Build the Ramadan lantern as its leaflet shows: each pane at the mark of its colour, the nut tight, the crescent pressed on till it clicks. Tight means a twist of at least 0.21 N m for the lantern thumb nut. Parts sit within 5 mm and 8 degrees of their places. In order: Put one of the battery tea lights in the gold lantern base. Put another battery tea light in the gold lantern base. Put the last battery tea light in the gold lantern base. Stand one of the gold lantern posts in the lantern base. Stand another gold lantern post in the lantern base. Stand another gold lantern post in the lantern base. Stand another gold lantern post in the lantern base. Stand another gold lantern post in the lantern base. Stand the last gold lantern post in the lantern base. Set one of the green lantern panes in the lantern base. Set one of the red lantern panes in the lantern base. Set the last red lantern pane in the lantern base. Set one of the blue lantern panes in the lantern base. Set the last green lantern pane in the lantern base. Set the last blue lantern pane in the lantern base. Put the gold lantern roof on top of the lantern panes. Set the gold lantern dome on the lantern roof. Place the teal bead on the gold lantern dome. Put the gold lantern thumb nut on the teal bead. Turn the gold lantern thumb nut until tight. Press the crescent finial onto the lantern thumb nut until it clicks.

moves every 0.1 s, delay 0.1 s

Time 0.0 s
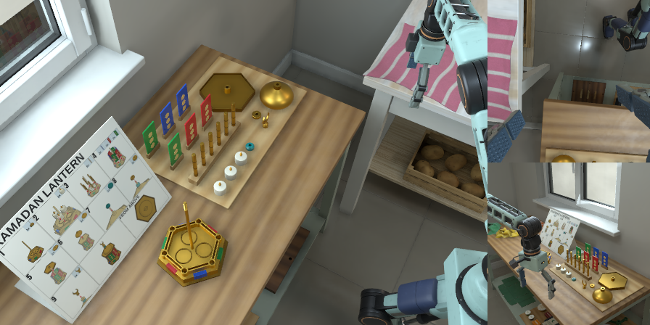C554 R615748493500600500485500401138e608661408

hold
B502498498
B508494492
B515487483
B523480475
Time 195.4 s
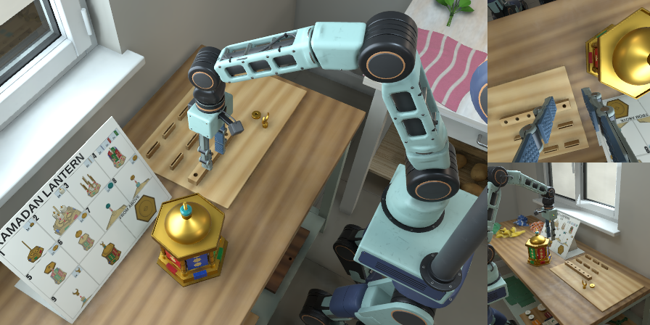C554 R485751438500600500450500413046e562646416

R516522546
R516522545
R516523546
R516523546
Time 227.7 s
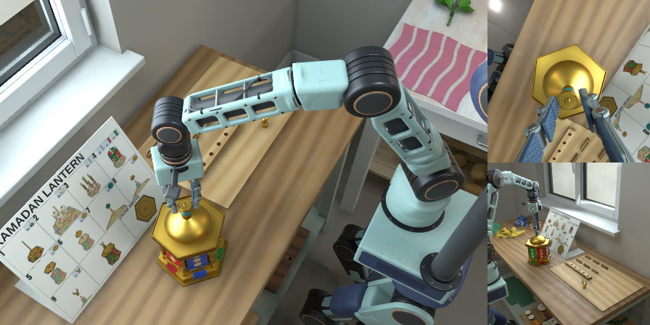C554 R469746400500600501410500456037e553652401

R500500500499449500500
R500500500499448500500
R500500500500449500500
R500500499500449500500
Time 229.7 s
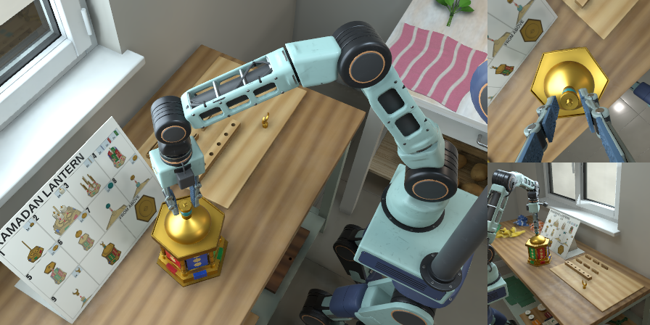C554 R469746400500600500589500545037e551653418

hold
hold
hold
hold
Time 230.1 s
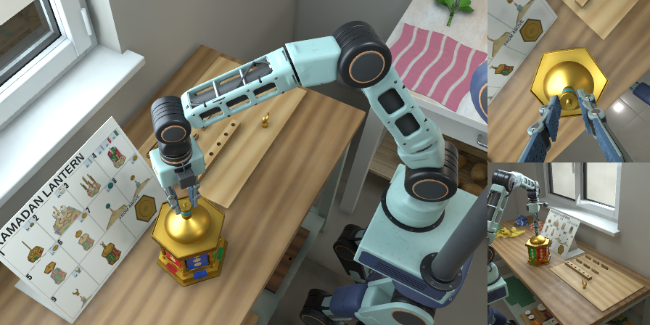C554 R469746400500600501589500545029e551653418

R499500500499504500500
R499500500500522500500
R499500500500541500500
R499500500500550500500
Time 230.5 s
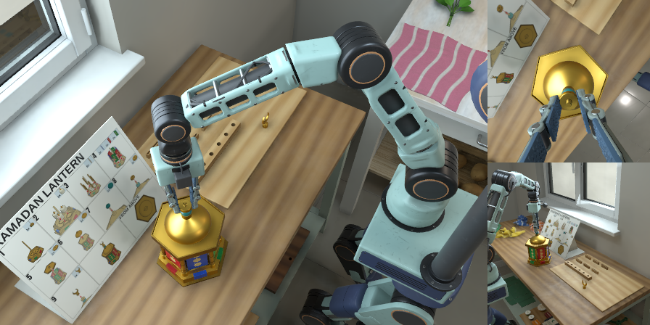C554 R469746400500600500599500516029e552653417

R499500500500552500500
R499500500500552500500
R499500500500552499500
R498500500500551499500
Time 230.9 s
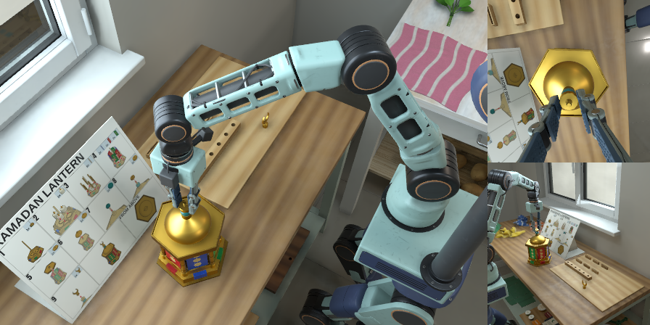C554 R469746400500600500587500451029e552652414

R498500500500552500500
R498500500500552500500
R498500500500553500500
R498500500500552500500
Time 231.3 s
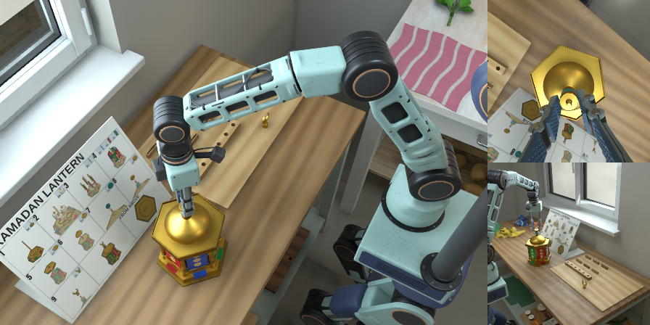C554 R469746400500600500520500402029e552652409

R498500500500552500500
R498500501500553500500
R498500501501552500500
R498500501501553500500
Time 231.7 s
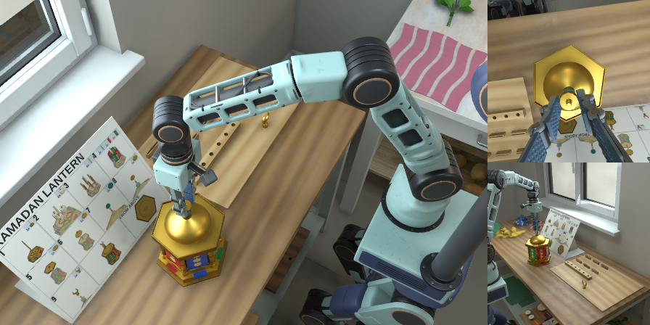C554 R469746400500600500446500416029e553652405

R498500501501553500500
R498500501501553500500
R498500501501552500500
R498501501501552500500e500502486
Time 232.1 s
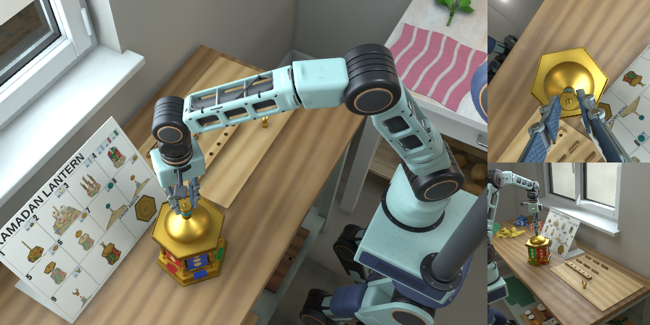C554 R469746400500600500403500477029e553652401

R498501502500552500500
R498500502500553500500
R499500502501552500500
R499500501501553499500
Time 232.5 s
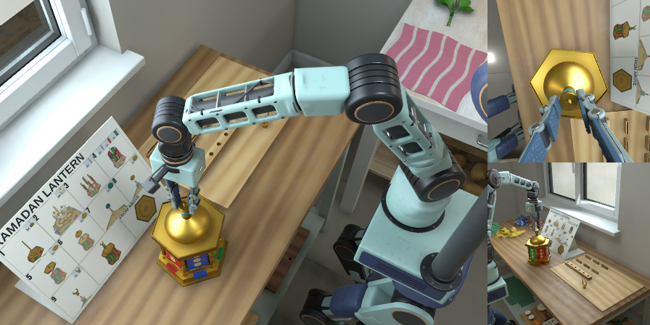C554 R469746400500600500414500551029e553652396

R499500501500553499500
R499500502500552500500
R499500501500549500500
R499500501500531500500
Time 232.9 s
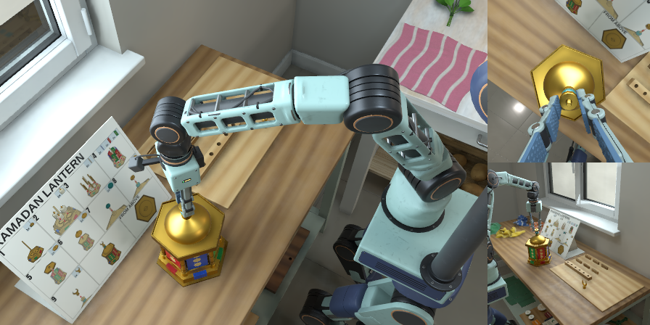C554 R469746400500600500465500594029e553653392

hold
hold
hold
R499500501500500500510
R499500501500500500508
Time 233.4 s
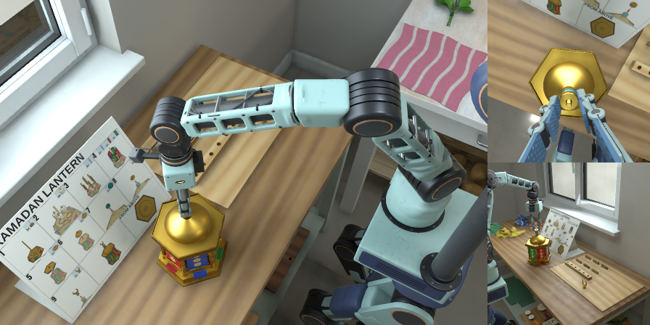C554 R469746400500600500482500598029e553654390

hold
hold
R501501500500488500500
R500501500500466500500
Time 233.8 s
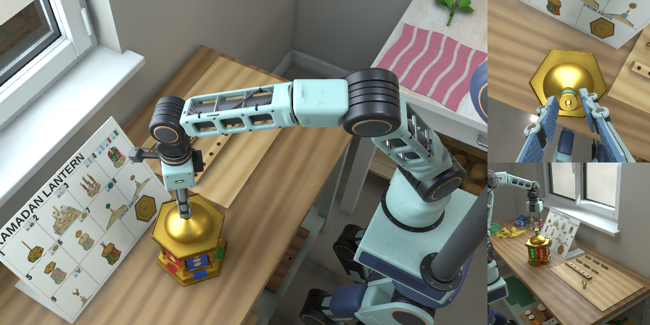C554 R469746400500600500482500598037e553654390

R500500501500450500500
R500499500500445500500
R500500499500445500500
R500500499500444501500
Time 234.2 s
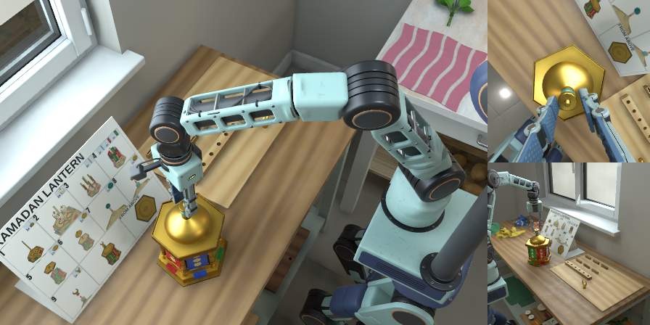C554 R469747400500600500421500561037e553653396

R500500500500443500500
R501499501500445500500
R500500500499445500500
R500500500499444500500
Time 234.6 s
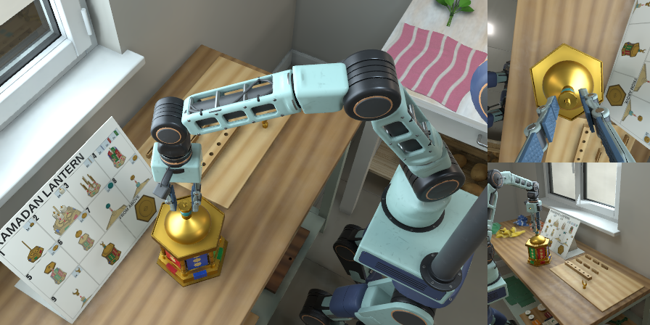C554 R469746400500600501400500492037e553652399

R500500500500444500500
R500500500500444500500
R500500500500444500500
R500500500500445500500
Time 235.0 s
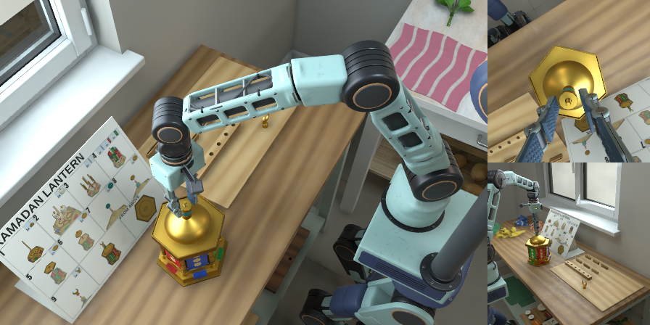C554 R469746400500600500448500415037e552652405

R500500500500444500500e500500507
R500500500500444500500
R500500500500445500500
R500500500499444500500
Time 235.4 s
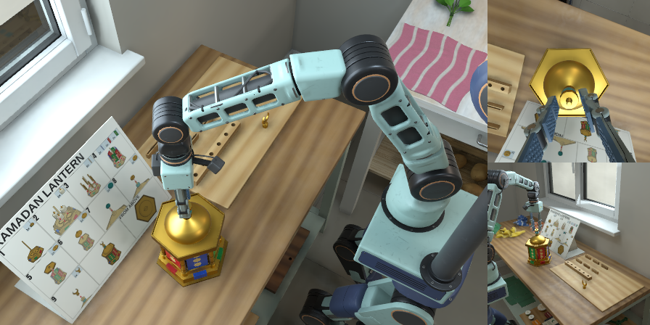C554 R469747400500600500528500404037e552652409

R500500500499445500500
R500500500500445501500
R500500500500445501500
R500500500500444500500
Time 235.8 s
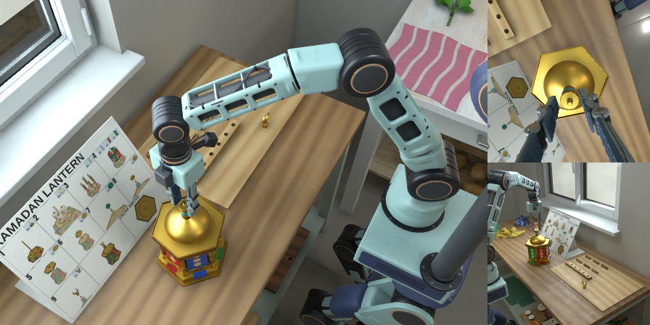C554 R469747400500600500585500447037e552652413

R500500500500444500500
R500500500500444500500
R501500500500457501500
R500500500500479501500
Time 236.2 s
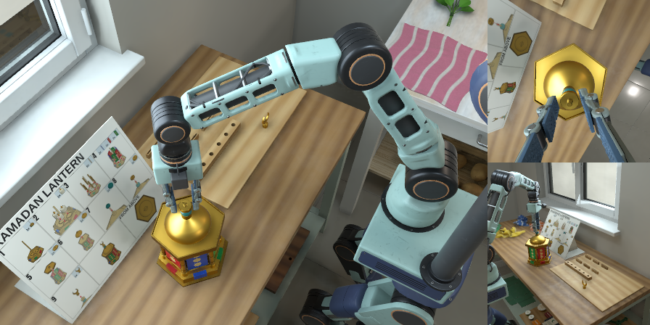C554 R469746400500600500594500535037e551653418

hold
hold
R500500500500501500463
R500500500
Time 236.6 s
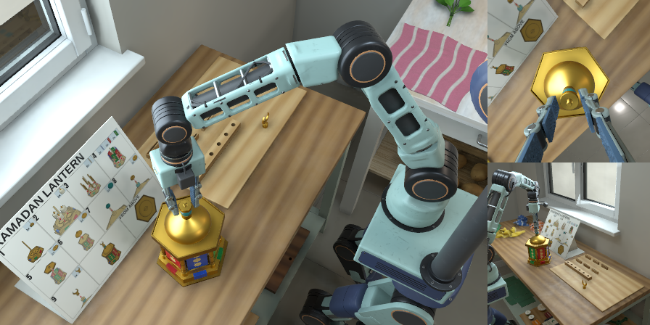C554 R469747400500600500589500545037e552653419

hold
hold
hold
hold
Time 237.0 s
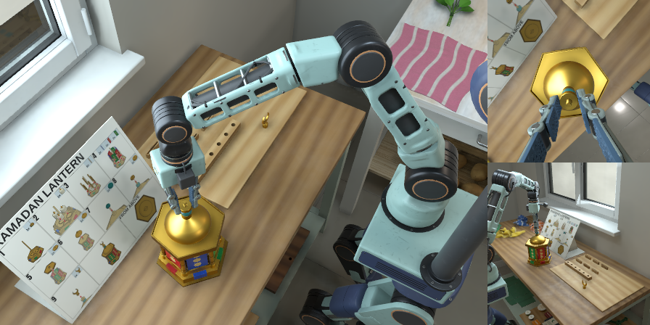C554 R469747400500600500589500545029e552653418

R499500500500512500500
R499500500500533499500
R499500500500548499500
R499500500500553500500
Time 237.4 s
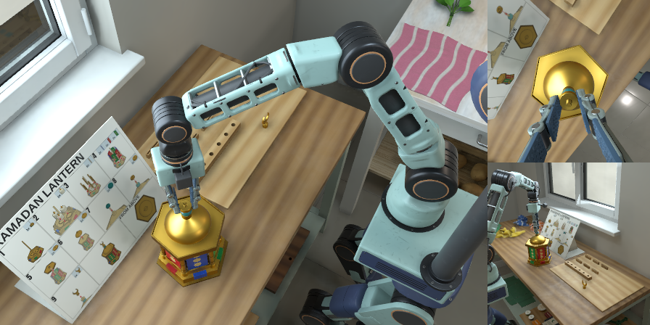C554 R469747400500600500597500524029e551653417

R499500500500555500500
R499500500500554499500
R498500500500554499500
R498500500500555500500
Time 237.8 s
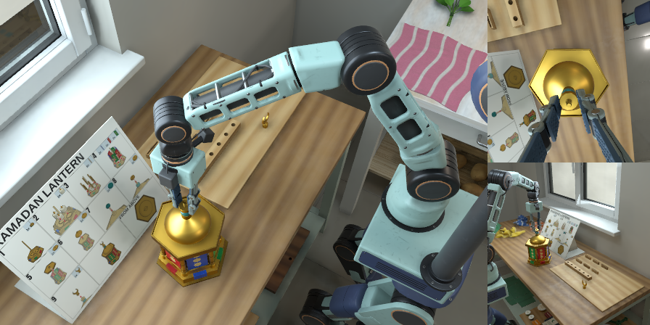C554 R469747400500600500579500439029e552652412

R498500500500554500500
R498500500500554500500
R498500500500555500500
R498500500500556500500
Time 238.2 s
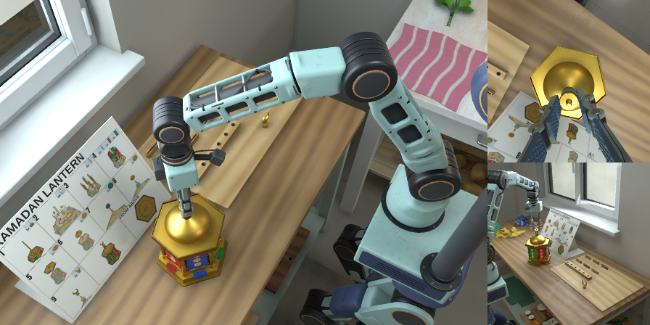C554 R469747400500600500521500402029e552652409

R498500501500555500500
R498500501500554500500
R498500501501554500500
R498500501501555500500
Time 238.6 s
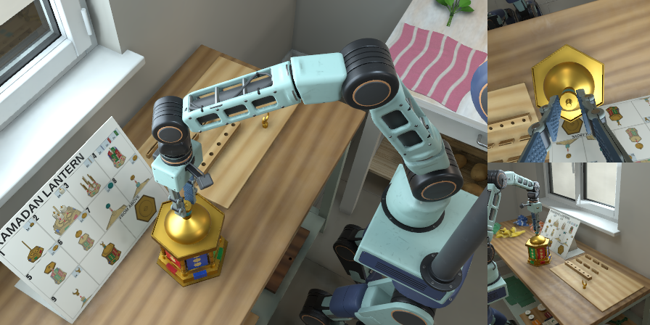C554 R469747400501600499436500423029e552652404

R498500501501555500500
R498500501501555500500e501501485
R498500501501556500500
R498500501501556500500
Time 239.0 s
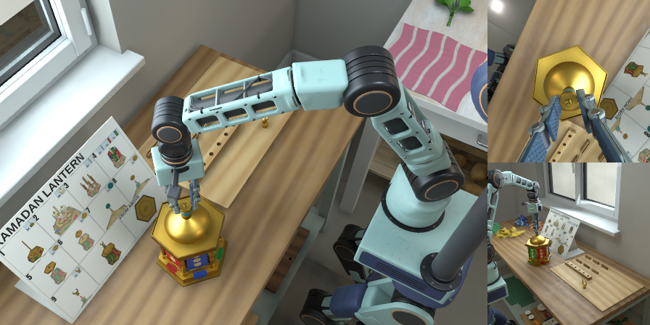C554 R469747400500600499401500483029e553652400

R499500501501551500500
R498500500500543501500
R498500501500534501500
R499500501500526500500
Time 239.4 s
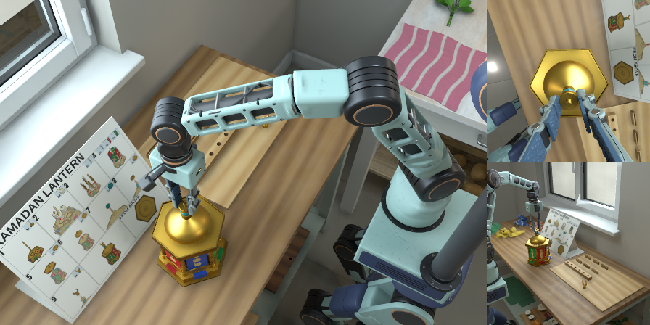C554 R469747400500600500417500556029e553653395

R499500501500518500500
hold
hold
hold
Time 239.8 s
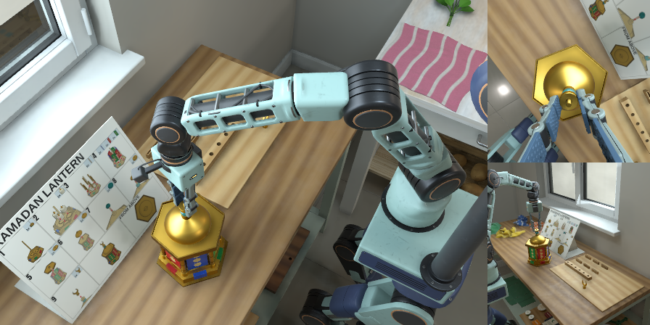C554 R469747400500600499431501572029e553653394

R499500501501516500500
R499500501501532500500
R499500501500538500500
R499500501500537500500
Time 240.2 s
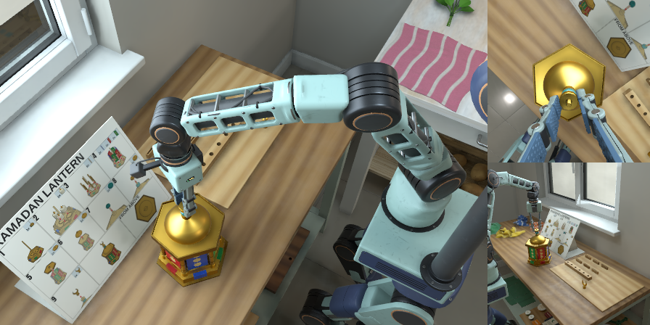C554 R469747400500600500453500589029e553654392

R499500501500524500500
hold
hold
R500500501501512500500
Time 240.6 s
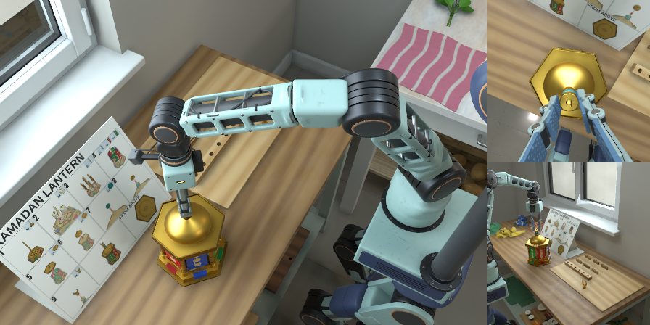C554 R469747400500600500479501598029e552654391

R500500501501521500500
R500500501500516500500
hold
R500500501500502500500
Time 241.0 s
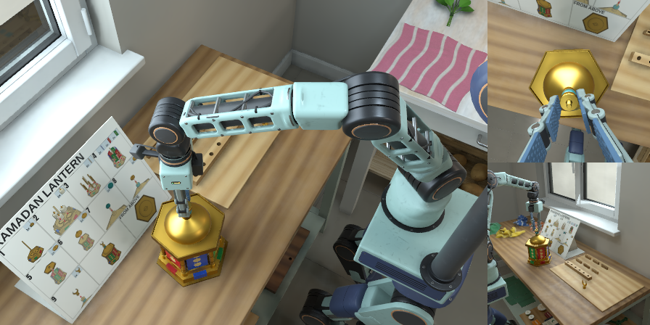C554 R469747400500600500498500600029e552654389

hold
hold
R500500501500500500513
hold
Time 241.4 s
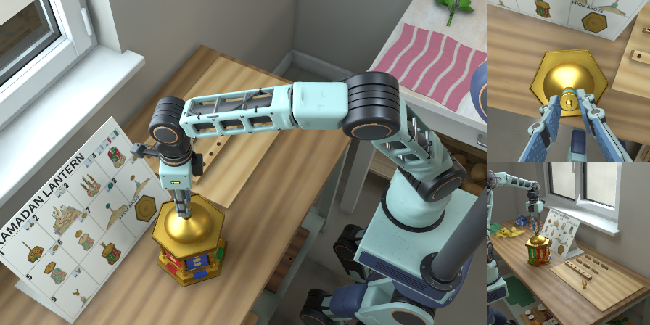C554 R469747400500600500499500600029e552654389

hold
hold
R501499499
R500492499
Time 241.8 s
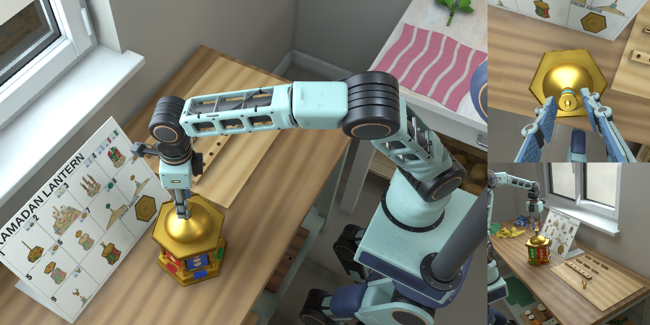C554 R469747400500600500499500600042e552654389

R502485500
R511485501
R521490504500499500500
R528495511500497500500
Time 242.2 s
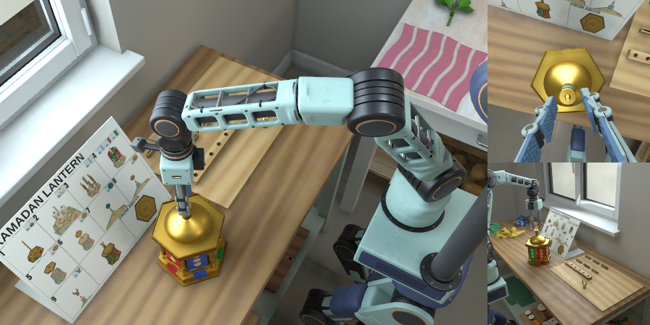C554 R471742400500600500499500600042e555652390

R531500519500495500484
R530508531500492500500
R527514541501489500500
R522518546501487499500
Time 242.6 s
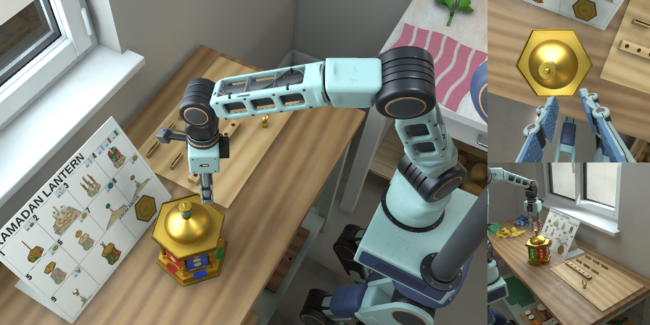C554 R485743411499600500489500599027e567645397

R519520548500486499500
R518520548500487499500
R518520548500487500500
R517520547501486500500
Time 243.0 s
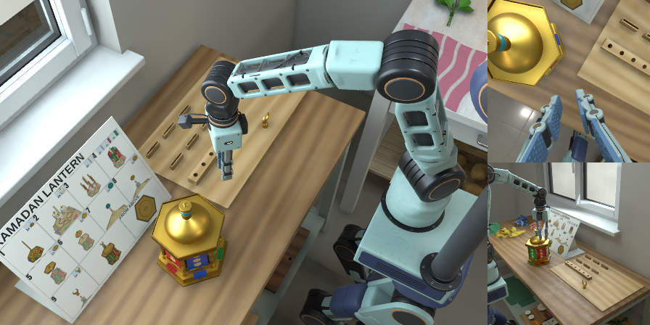C554 R492751429500600499472501596026e567644402

R517520548501486500500
R518520548501487500500
R517520548500487500500
R517520547500486500500
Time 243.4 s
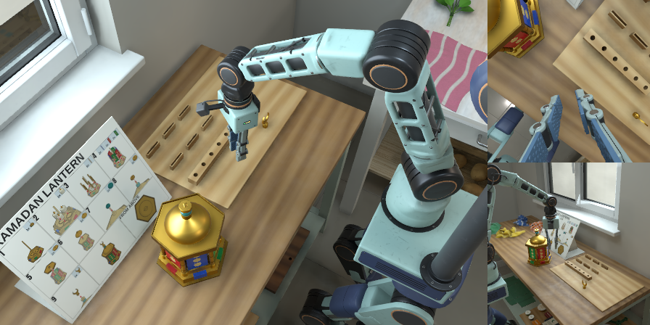C554 R500760452500600500451500587026e562646412

R517520547501486500500
R518520547501486500500
R518521548501486500500
R517520548501487501500
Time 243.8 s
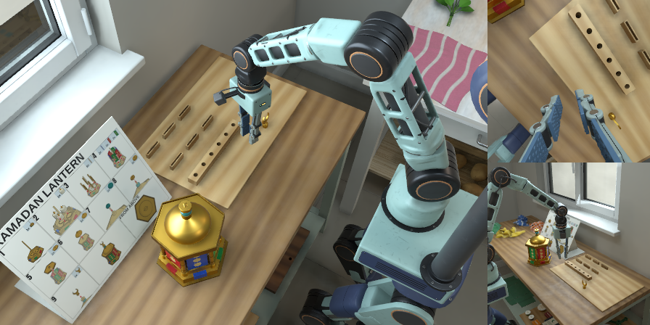C554 R508769472500600499434501575026e557650423

R517520548500487501500
R517520548500486500500
R516521546501486500500
R514520541501488500500
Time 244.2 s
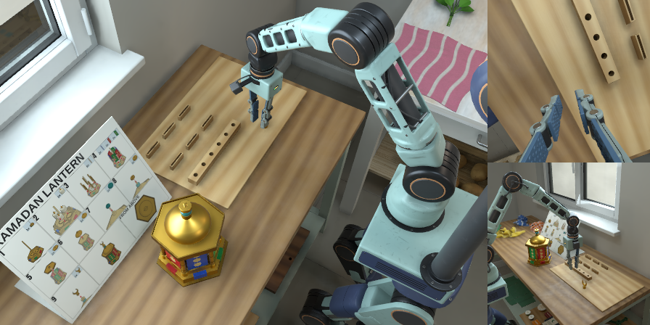C554 R514777491500600499421501562026e553655434

R511519536501489500500
R506515526501491501500
R501510514501494501500
R500505506
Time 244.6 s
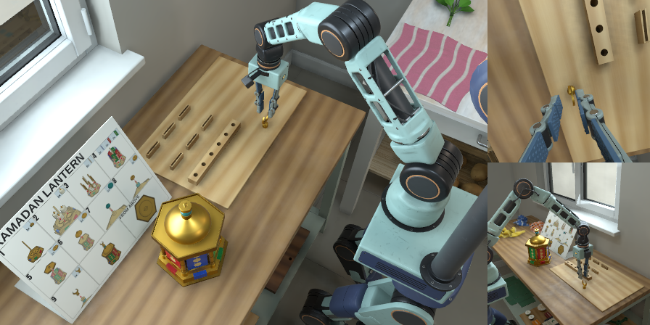C554 R519785506500600499412501548026e552662445

hold
R500500500500500500500
hold
hold
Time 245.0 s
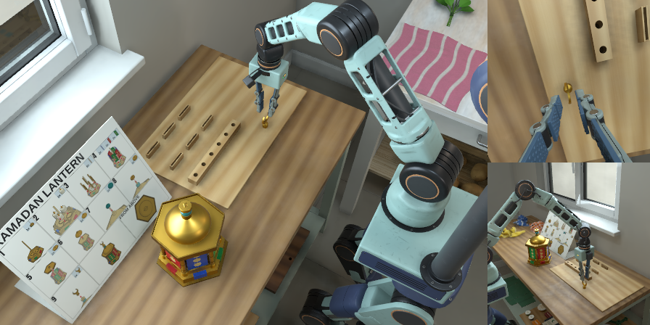C554 R519786507500600500411500546026e551663447

R500512500500501500500
R501525499500502500500
R501530499
R501525500500501500500
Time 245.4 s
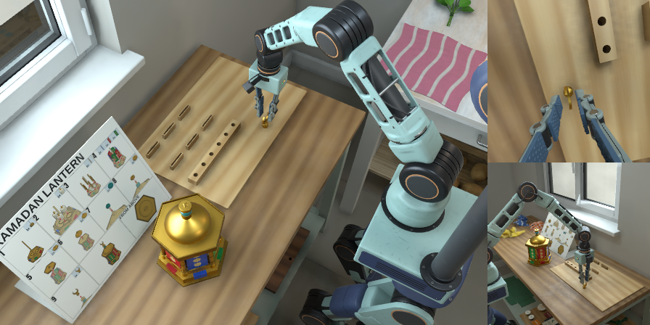C554 R519793507500600500412500547026e550665449

R500515500
hold
hold
R501500500501501500475
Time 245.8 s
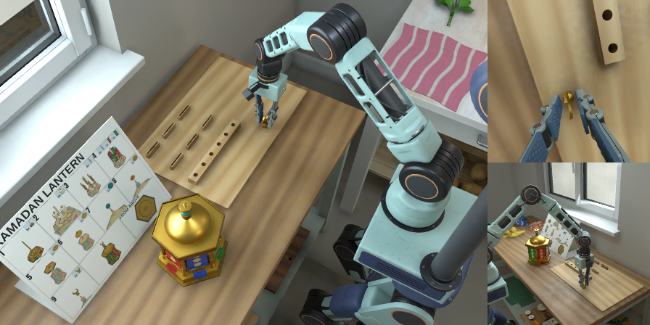C554 R519799507500600500412500548026e548669451

hold
R500500500500500500500
hold
hold
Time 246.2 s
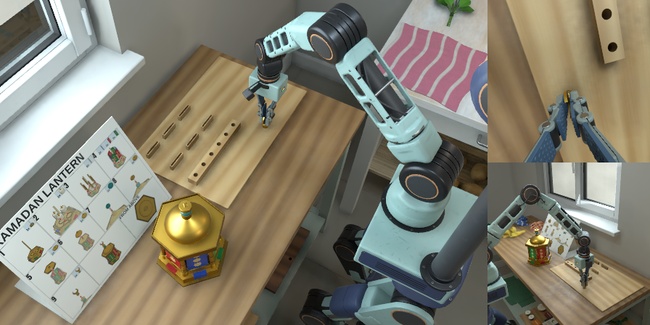C554 R519798507500600500412500548004e548669451

hold
hold
hold
R500493499
R499484498
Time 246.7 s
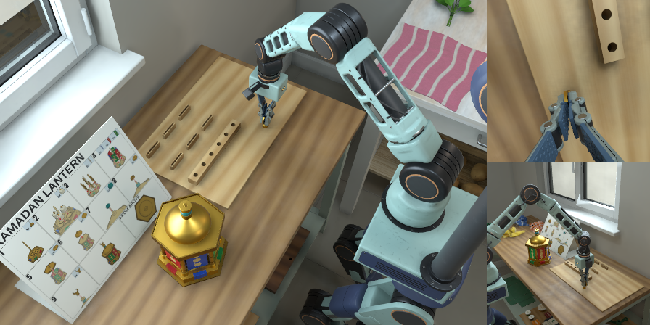C554 R519798507500600500412500548003e548668450

R495478490500499500500
R490479479500498500500
R484476467500497500500
R481474460500496500500
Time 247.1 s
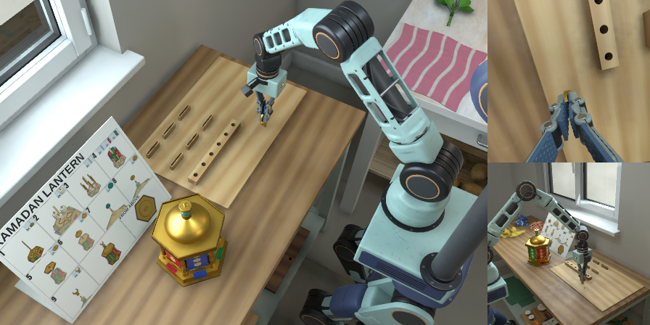C554 R516789501500600500411499546003e550661442

R479472455500496500500
R478472454499496499500
R478473454499496499500
R479474455499496500500
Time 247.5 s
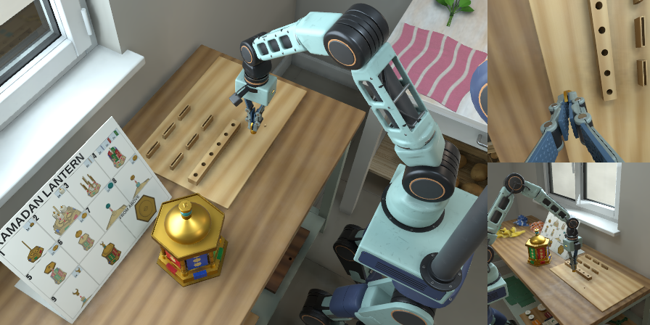C554 R507777482500600501409500541003e554653428

R479473455499496500500
R479473456499496500500
R478473455499496500500
R479473454500496500500
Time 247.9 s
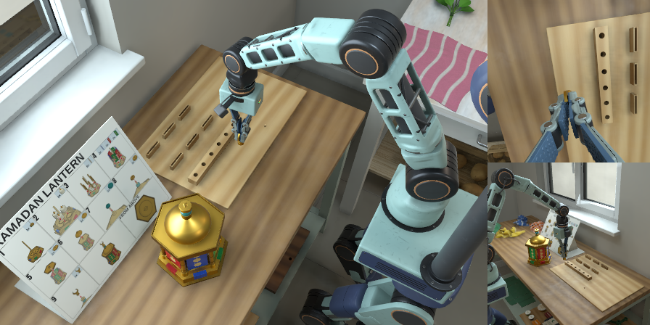C554 R499767465500600500407500536003e557649420

R479473454500496499500
R479474455499496499500
R478474455499496500500
R479473454499496500500
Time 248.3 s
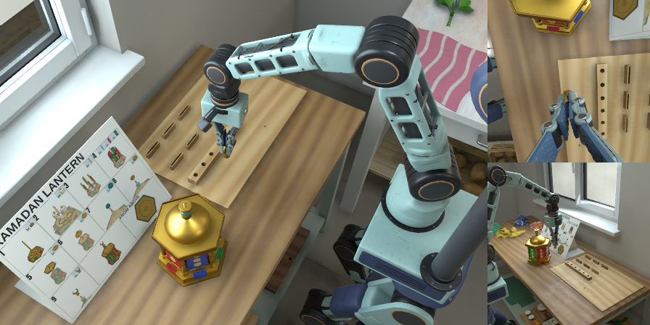C554 R490755445500600501405500531003e561647412

R479473455499496500500
R479474455500496500500
R478474454500496500500
R479475455499496500500e493505484
